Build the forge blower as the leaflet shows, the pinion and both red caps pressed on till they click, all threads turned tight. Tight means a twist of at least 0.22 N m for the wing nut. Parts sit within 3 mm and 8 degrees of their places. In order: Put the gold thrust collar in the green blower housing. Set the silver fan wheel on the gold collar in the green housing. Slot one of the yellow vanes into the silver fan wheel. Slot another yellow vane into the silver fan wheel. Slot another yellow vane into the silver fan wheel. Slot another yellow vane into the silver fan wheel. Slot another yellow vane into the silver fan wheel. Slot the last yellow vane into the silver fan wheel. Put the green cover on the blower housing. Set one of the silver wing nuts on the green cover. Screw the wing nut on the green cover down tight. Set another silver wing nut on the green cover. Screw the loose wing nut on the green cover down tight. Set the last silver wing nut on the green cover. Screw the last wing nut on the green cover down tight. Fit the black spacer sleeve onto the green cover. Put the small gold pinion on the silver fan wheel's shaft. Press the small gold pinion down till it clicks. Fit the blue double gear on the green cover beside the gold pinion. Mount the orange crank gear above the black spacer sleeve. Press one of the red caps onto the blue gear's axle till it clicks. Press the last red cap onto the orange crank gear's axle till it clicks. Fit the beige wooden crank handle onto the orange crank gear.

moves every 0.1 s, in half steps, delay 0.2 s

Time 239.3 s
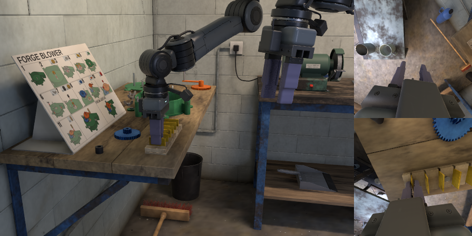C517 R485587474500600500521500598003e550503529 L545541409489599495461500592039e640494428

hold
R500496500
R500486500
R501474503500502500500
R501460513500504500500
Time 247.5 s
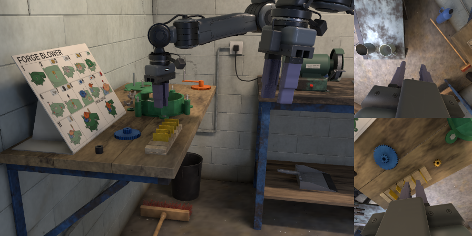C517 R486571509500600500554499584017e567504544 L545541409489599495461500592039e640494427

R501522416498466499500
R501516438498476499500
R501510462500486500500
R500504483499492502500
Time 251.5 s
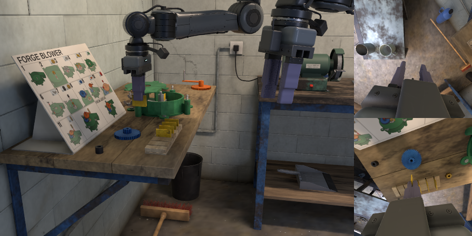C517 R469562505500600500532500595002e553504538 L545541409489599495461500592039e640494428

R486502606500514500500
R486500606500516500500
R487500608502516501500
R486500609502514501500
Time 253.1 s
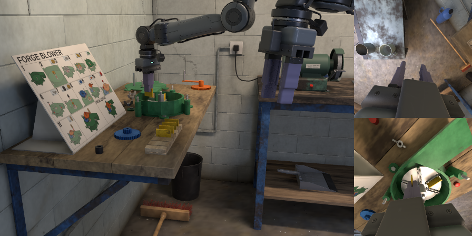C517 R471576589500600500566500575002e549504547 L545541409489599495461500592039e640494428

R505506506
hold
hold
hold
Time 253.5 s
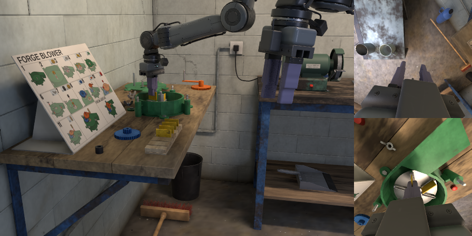C517 R473580592500600500567500574002e549503548 L545541409489599495461500592039e640494428

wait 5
R500502500
R497504501
R497508501502498501500
R499510502
R502512501
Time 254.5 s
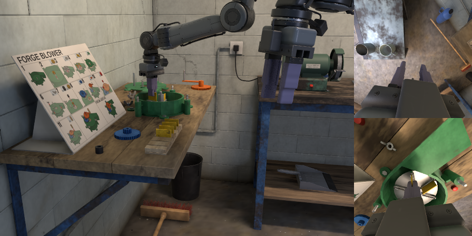C517 R473580592500600500567500575002e549503548 L545541409489599495461500592039e640494428

R500510500
R498508499500502500500
R500508500
R502506501
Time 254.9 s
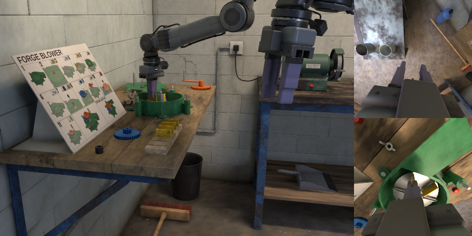C517 R473583592500600500566500575002e548503548 L545541409489599495461500592039e640494428

hold
hold
hold
hold
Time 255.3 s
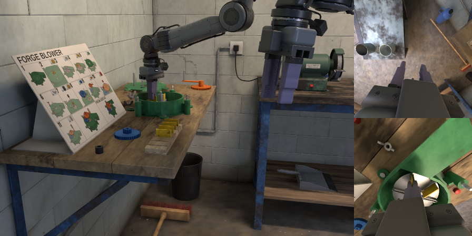C517 R473584593500600500567500574002e548503548 L545541409489599495461500592039e640494428

R500502500500500500515
hold
hold
hold
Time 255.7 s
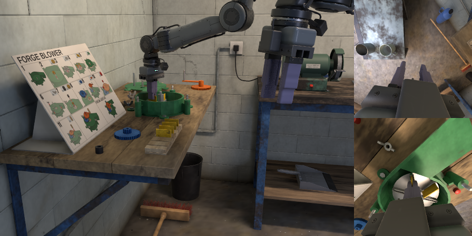C517 R473584593500600500567500574002e548503548 L545541409489599495461500592039e640494428

hold
hold
R500494500
R500486500
R501474498
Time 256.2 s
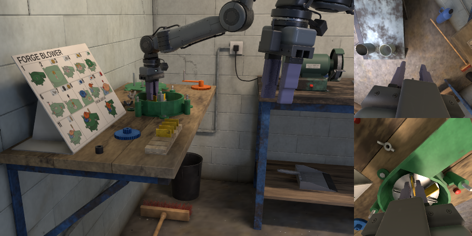C517 R473584593500600500567500574017e548503548 L545541409489599495461500592039e640494428

R501456496
R502446487500498500500
R505448467500496500500
R510462442498492499500
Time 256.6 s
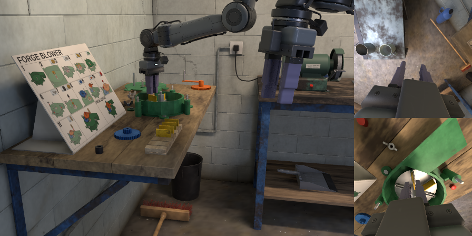C517 R473576592499600501567500575017e550504548 L545541409489599495461500592039e640494428

R513478417498488499500
R515492399500484500500
R517500393500484500500
R517502393500484500500
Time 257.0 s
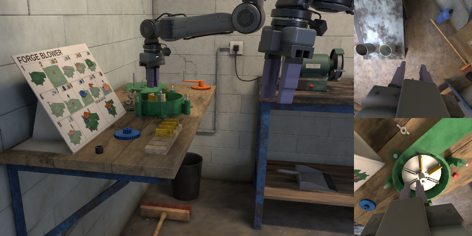C517 R475569577500600500561500579017e557504543 L545541409489599495461500592039e640494427

R515500392500484500500
R516500390500482500500
R515502392498482499500
R515502392498484499500
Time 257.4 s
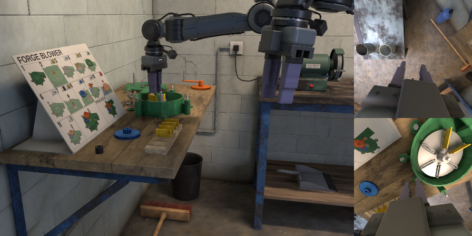C517 R479569553499600501550500586017e567504541 L545541409489599495461500592039e640494427

R515502392500484500500
R517506393500484500500
R517512393498484499500
R516518395498484499500
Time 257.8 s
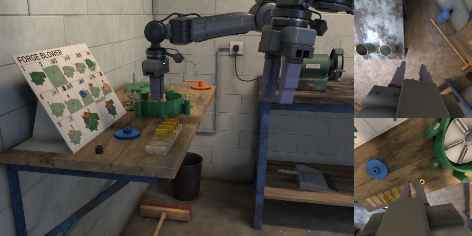C517 R482569529500600501539499592017e571504544 L545541409489599495461500592039e640494427

R516524395499484502500
R514528401499484502500
R513526410498486499500
R509520426498488499500
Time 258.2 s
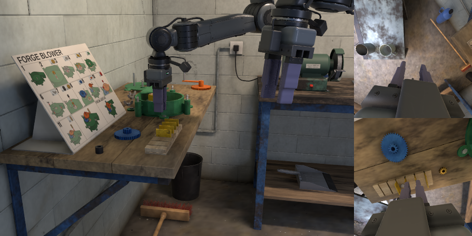C517 R486574506499600501527499596017e567504545 L545541409489599495461500592039e640494427

R508514450
R505508475500496500500
R501502491
hold
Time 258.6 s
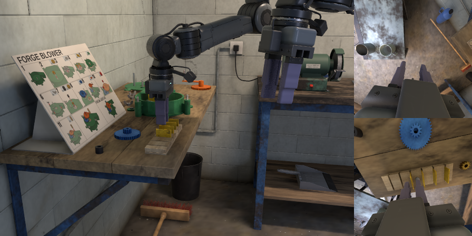C517 R488578492500600501521499598017e562505540 L545541409489599495461500592039e640494427

hold
hold
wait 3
R501510498
R504520498
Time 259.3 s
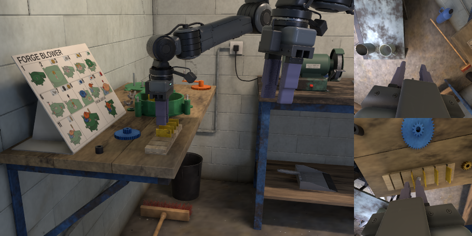C517 R488578492500600501520499598017e561505540 L545541409489599495461500592039e640494428

R504530498498502499500
R503536499
R502530501
R499516502
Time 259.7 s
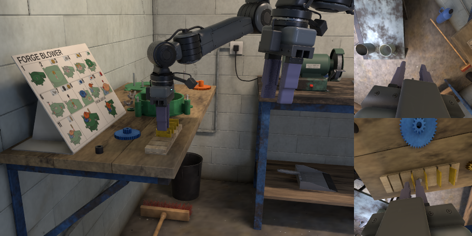C517 R488583491500600500520500598017e561504539 L545541409489599495461500592039e640494427

R498506499
hold
R500500500
hold
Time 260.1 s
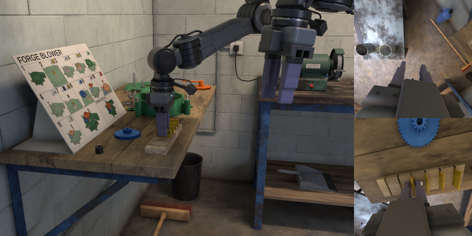C517 R488587491500600500520500598017e561504537 L545541409489599495461500592039e640494427

hold
hold
R500500500500500500483
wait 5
R500496500
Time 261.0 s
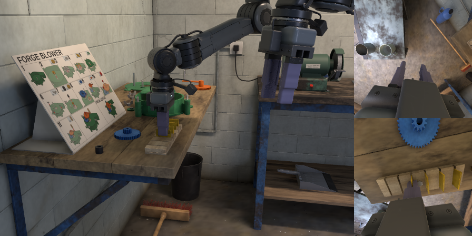C517 R488587492500600500520500598002e561504537 L545541409489599495461500592039e640494428

R500488500
R501474503
R498460506
R497446519500496500500
